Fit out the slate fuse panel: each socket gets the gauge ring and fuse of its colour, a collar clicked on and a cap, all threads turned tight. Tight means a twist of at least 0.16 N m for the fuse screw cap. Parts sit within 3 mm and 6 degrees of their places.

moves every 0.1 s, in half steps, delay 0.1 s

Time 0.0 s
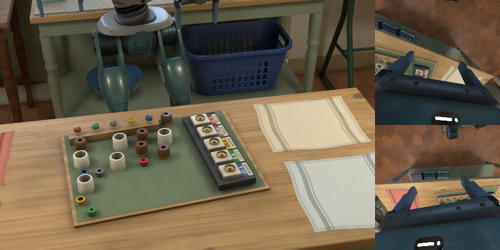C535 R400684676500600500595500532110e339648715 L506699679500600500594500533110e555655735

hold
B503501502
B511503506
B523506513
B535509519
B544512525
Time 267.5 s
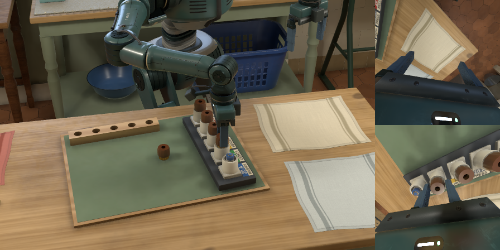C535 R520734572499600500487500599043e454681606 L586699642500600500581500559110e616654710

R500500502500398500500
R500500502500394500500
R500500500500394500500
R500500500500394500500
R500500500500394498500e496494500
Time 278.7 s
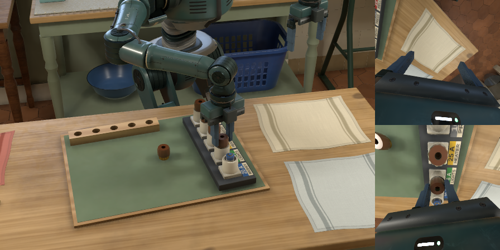C535 R520735572500600500588500547034e454680606 L586699642500600500581500559110e616654710

R500500500500604500500
R500500500500608500500
R500500500500608500500
R500500500500608500500
R500500500500608500500
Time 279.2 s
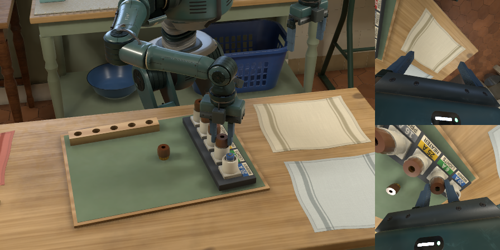C535 R520735572500600500591500458034e453681606 L586699642500600500581500559110e616654710

R500500500500608500500
R502500500500606500500e502496500
R502500500500608500500
R502500500500610500500
R502500500500608500500
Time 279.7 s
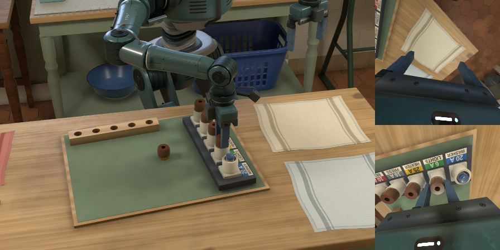C535 R520735572499600499516500401034e454680606 L586699642500600500581500559110e616654710

R502500500500606500500
R502500500500608498500
R502500500500608498500
R502500498500608500500e502494500
R502500498500608500500
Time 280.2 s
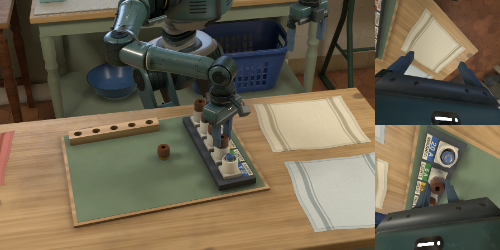C535 R520735572499600499427499431034e454681606 L586699642500600500581500559110e616654710

R502500498500608498500
R502500498500608498500
R500500498500606498500
R500500498500598498500
R500500498500586498500
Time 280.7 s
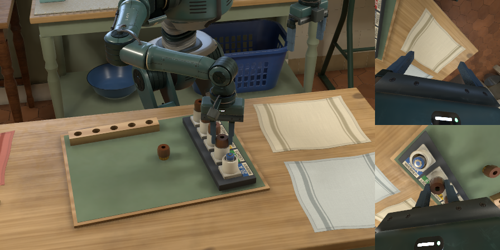C535 R520735572499600500402499522034e454681606 L586699642500600500581500559110e616654710

R500500498500564498500
R500500498500544498500
R500500498500536498500
R500500498500536498500
R500500498500536500500
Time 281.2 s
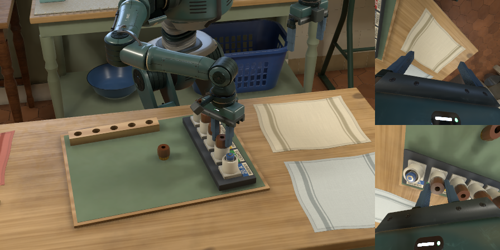C535 R520735572499600500428499570034e454682606 L586699642500600500581500559110e616654710

R500500498498536500500
R500500498498536500500
R500500498500534500500
R500500498500526498500
R500500498498518500500
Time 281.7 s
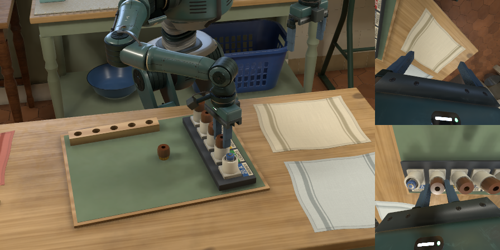C535 R520736572499600500453500588034e454682606 L586699642500600500581500559110e616654710

R500500500500492500500
hold
hold
hold
hold
R500500500500498500510
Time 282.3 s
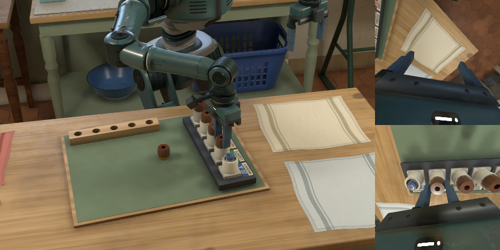C535 R520736572499600500455500589034e454682606 L586699642500600500581500559110e616654710

R500500500500498500509
hold
hold
hold
hold
R500478500
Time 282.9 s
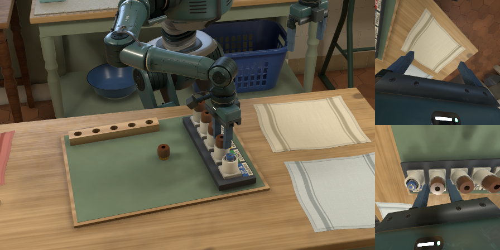C535 R520736572499600500454500589043e454682606 L586699642500600500581500559110e616654710

R496456500500498500500
R476450505500484500500
R453464512500468500500
R435492516500446500500
R428518519500428500500
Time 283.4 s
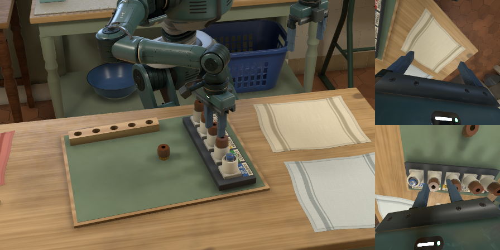C535 R513727574500600500440500580043e449679607 L586699642500600500581500559110e616654710

R426532519502418502500
R426532519502414502500
R424532520500410500500
R424534520500410500500
R424534520500416500500
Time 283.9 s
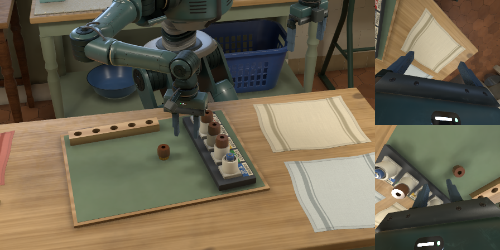C535 R494735579499600500401499516043e430681613 L586699642500600500581500559110e616654710

R428534517500428500500
R445532513500454500500
R465528508500476500500
R482516504
hold
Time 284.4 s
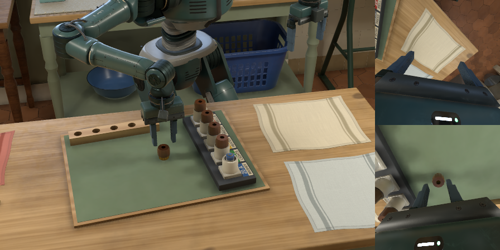C535 R480743583499600499404499471043e416682621 L586699642500600500581500559110e616654710

hold
hold
R500500500
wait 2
R500516502500502500500
R500532502
R500538500502502500500
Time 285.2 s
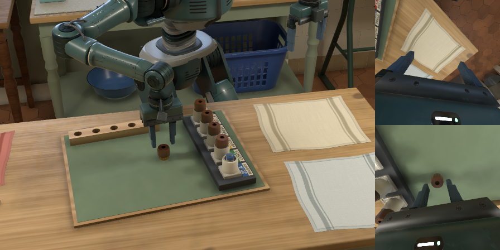C535 R479745583499600500404499471043e416682621 L586699642500600500581500559110e616654710

R500532500
R500520500
R500506500
hold
R500500500500500500460
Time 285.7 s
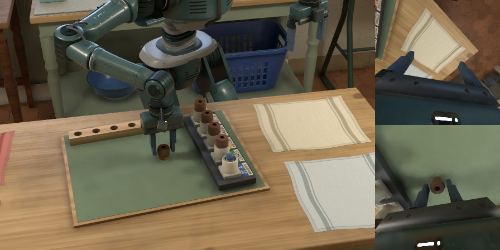C535 R479751583500600500404500472043e416684621 L586699642500600500581500559110e616654710

R500500500500500500460
R500500500500500500463
hold
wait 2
R508478497
R519456490500496500500e515486488
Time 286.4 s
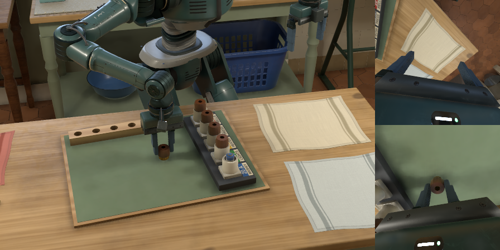C535 R479751583500600500404500472034e416684621 L586699642500600500581500559110e616654710

R541448477500474500500
R564452464500450500500
R581456456500430500500
R587458451498416500500
R585460451498412500500
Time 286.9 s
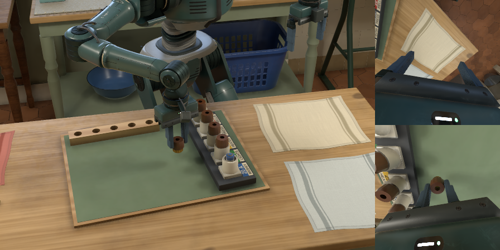C535 R492739576499600501418500443034e428682614 L586699642500600500581500559110e616654710

R585460453498410500500
R583460453500412500500
R583460453500416500500
R575468458498430500500
R564478464498444500500
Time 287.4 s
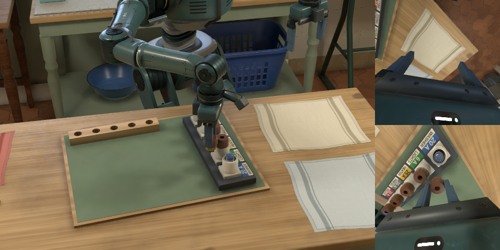C535 R514728563499600501483501401034e454679606 L586699642500600500581500559110e616654710

R543496474498466500500
R526512483498486498500
R513514490
R503506496500500500500
hold
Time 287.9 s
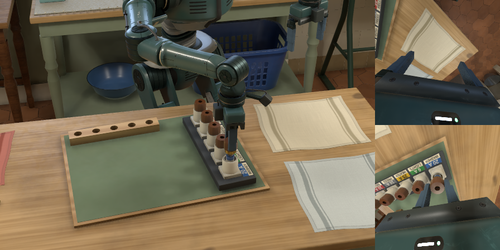C535 R525727557499600500511500401034e469678606 L586699642500600500581500559110e616654710

hold
hold
R500500500
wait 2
R498508500
R498514500
R498516500
R500510500
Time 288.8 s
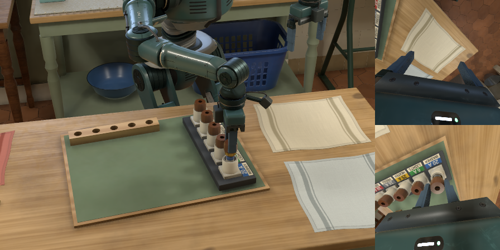C535 R525729557499600500511500401034e469679606 L586699642500600500581500559110e616654710

R500506500
hold
hold
hold
R500506500
R500512500
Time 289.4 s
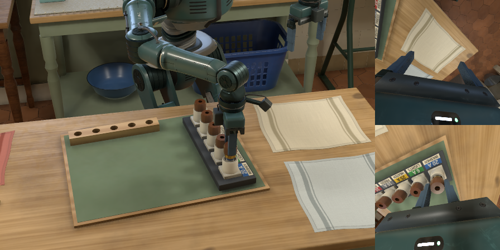C535 R525730557499600500511500401034e469679606 L586699642500600500581500559110e616654710

R500516500
R500514500
hold
hold
R500504502500516500500
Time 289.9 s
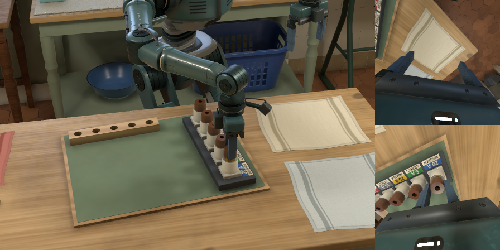C535 R525733557499600500511500401034e469680606 L586699642500600500581500559110e616654710

R500504502500538500500
R500504502500568500500
R500504502498592500500
R500504500498604500500
R500504500498606500500
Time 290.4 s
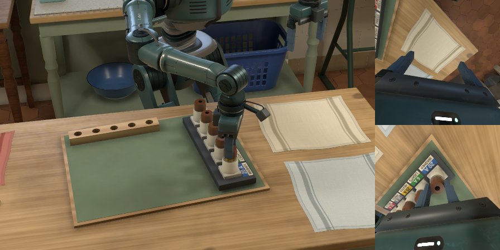C535 R525733557499600500458500409034e469681606 L586699642500600500581500559110e616654710

R500504500498606500500
R500504500498608500500
R500504500498606502500e498496502
R500504500498606502500
R500504500498608502500
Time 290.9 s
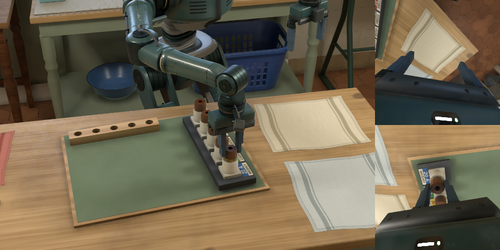C535 R525733557499600500404500473034e469681606 L586699642500600500581500559110e616654710

R500504500498608502500
R500504500498606502500
R498504500498606502500
R498504500498606502500
R498504500500606502500
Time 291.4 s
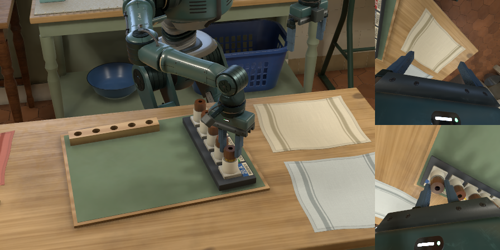C535 R525733557500600500423500564034e469681606 L586699642500600500581500559110e616654710

R498504500500606502500
R498504500500604502500
R498504500500586502500
R498504500500564502500
R498504500500536502500
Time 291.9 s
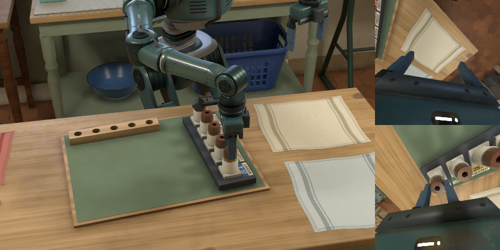C535 R525733557500600500502500600034e469682606 L586699642500600500581500559110e616654710

hold
hold
hold
R498504500500492502510
R498504500500476502500
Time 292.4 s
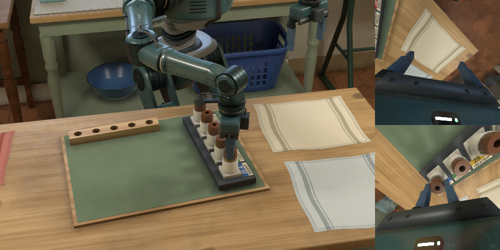C535 R525733557500600500518500598034e469682606 L586699642500600500581500559110e616654710

R498504500500444502500
R500500500500412502500
R500498500500398500500
R500498500502394500500
R500500500502392500500
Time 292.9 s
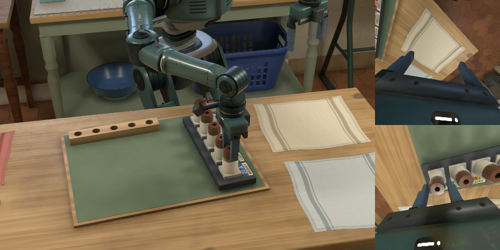C535 R524734557499600500454499589044e469682606 L586699642500600500581500559110e616654710

R500500500500394500500
R500500500500394500500
R500500500500394500500
R500500500500394500500
R500500500500392500500
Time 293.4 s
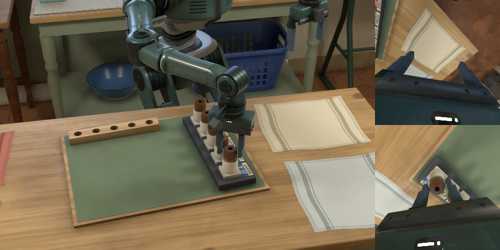C535 R525734557499600500403499522044e469681606 L586699642500600500581500559110e616654710

R500500500500394500500
R500500500500396500500
R500500500502394500500
R500500500502394500500
R500500500500392500500
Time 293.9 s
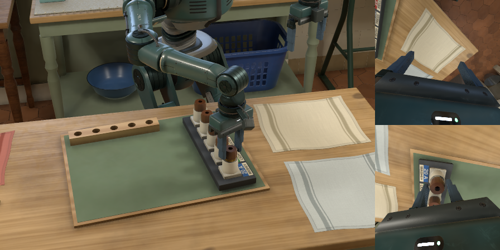C535 R524733557499600500426499432044e469681606 L586699642500600500581500559110e616654710

R500500498500394500500
R500500498500396500500
R500500500500396500500
R500500500502392500500
R500500500502394500500
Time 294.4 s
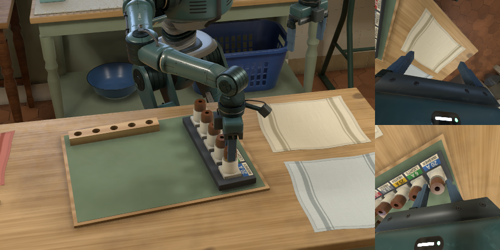C535 R524734557499600499514500401044e468681606 L586699642500600500581500559110e616654710

R500500500500394500500
R500500500500394500500
R500500500500394500500
R502500502502394500500
R500500500502394500500
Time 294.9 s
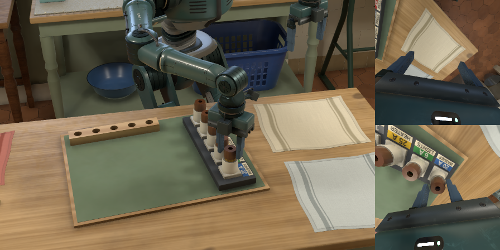C535 R524734557499600500593500463044e468681606 L586699642500600500581500559110e616654710

R500500500500396500500
R500500500500418500500
R500500500500444500500
R500500500500472500500
R500500500500490500500
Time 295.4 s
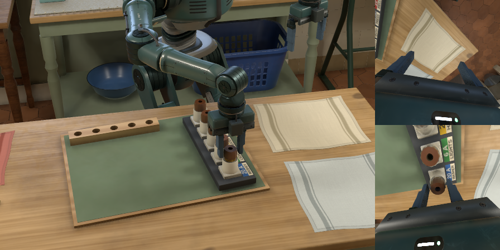C535 R525734557500600500595500532044e468681606 L586699642500600500581500559110e616654710

hold
hold
R500500500500500500460
R500500500500500500460
R500500500500500500462
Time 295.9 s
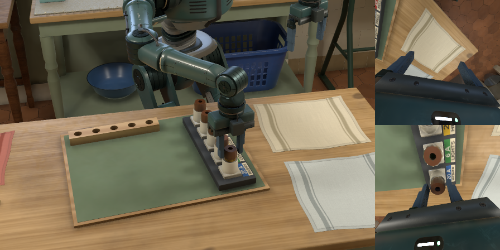C535 R525734557500600500593500536039e468681606 L586699642500600500581500559110e616654710

hold
R500500500500504500500
R500500500500518500500
R500500500500538500500
R500500500500570500500
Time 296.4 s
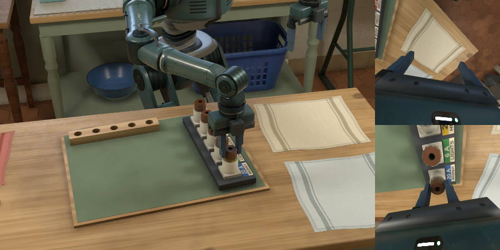C535 R525734557500600500595500532034e468681606 L586699642500600500581500559110e616654710

R500500500500596500500
R500500500500610500500
R498500500500612500500
R498500500498614500500e498494498
R498500500498614500500
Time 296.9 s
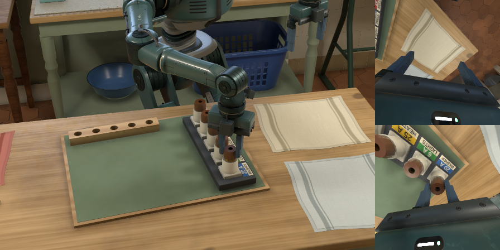C535 R525734557500600500588500452034e468681606 L586699642500600500581500559110e616654710

R498500500500612500500
R498500500500614502500
R498500500498612502500
R498500500498614502500
R498500500498614502500
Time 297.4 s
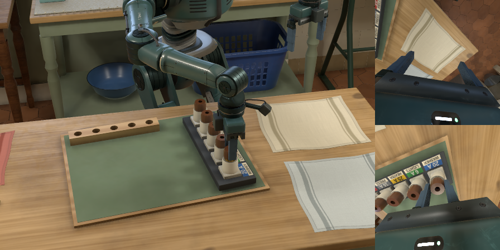C535 R525734557500600500504500400034e468681606 L586699642500600500581500559110e616654710

R498500500498614502500
R498500500500614502500
R498500500500614502500
R498500500498614502500
R498500500500612502500
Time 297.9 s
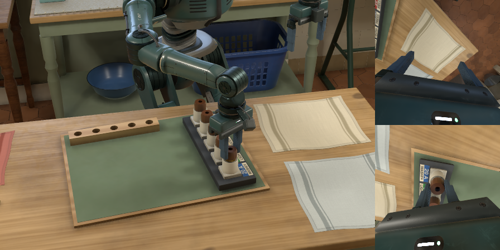C535 R525734557500600500417500445034e468681606 L586699642500600500581500559110e616654710

R498500500500612502500
R498500500500612502500
R498500500500614502500
R498500500500614502500
R498500500500612502500e502494500
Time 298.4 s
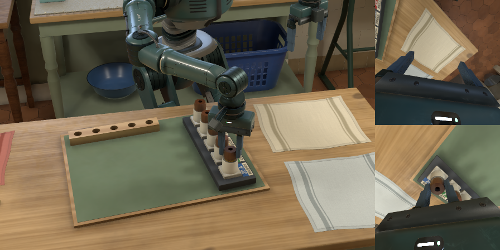C535 R525734557500600500409500542034e469682606 L586699642500600500581500559110e616654710

R498500500500614502500
R500500500500612502500
R500500500500610502500
R500500500500590502500
R500500500500564502500
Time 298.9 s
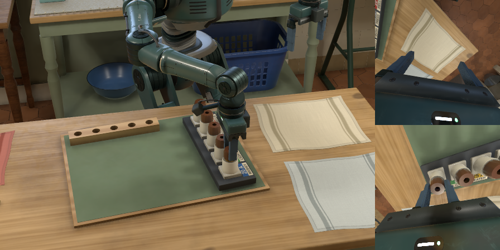C535 R525734557499600500497500600034e469682606 L586699642500600500581500559110e616654710

R500500500500534500500
R500500500500514500500
hold
hold
R500500500500490500510
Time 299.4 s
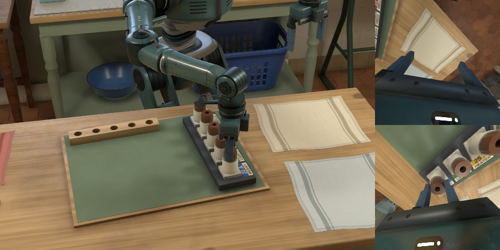C535 R525734557499600500519500598034e469682606 L586699642500600500581500559110e616654710

R500500500500476502500
R500500500500444502500
R500500500502414500500
R500500500502396500500
R500500500500394500500
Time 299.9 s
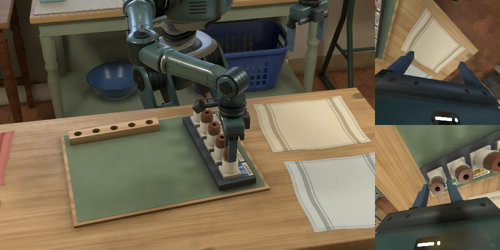C535 R525734557499600500482499598044e469682606 L586699642500600500581500559110e616654710

R500500502500394500500
R500500500500394500500
R500500500502394500500
R500500500502394500500
R500500500500394500500
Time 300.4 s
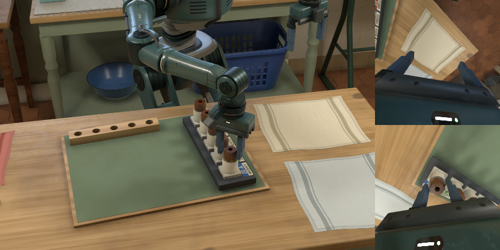C535 R524734557499600500409499541044e469681606 L586699642500600500581500559110e616654710

R500500500500394500500
R500500500500394500500
R500500500502392500500
R500500500502394500500
R500500500500394500500
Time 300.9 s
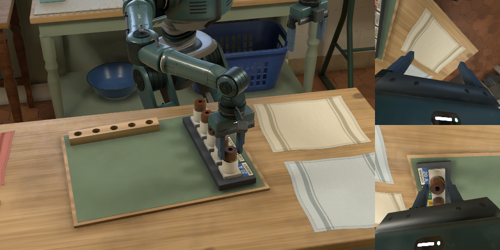C535 R524734557498600500415499448044e469681606 L586699642500600500581500559110e616654710

R500500500500392498500
R500500500502394500500
R500500500502394500500
R502500500500394500500
R500500500500394500500
